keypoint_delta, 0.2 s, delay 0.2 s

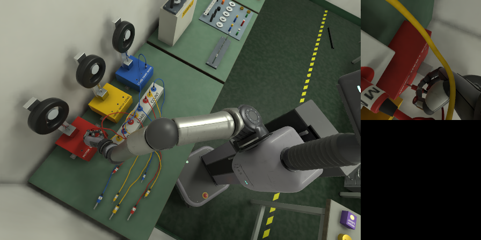R -256 794 234, -21 47 86, -97 -2 -22, 0, tips 12 30 90, 15 46 93, 6 38 53, -9 36 46. Base. Camera 891, 16 92 36, 99 -17 0

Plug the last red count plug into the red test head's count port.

R501488510494522486494520486t505518489i504483487m500500500r500500500 B500500500
